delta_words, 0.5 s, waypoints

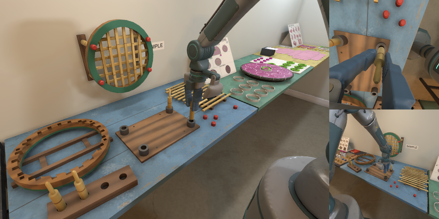R 132 396 634, 0 100 -1, 55 -1 -84, 20. Base. Camera 516, 0 54 84, 100 0 0

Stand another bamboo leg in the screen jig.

R down 14 away 1 tipaway 0 close 10
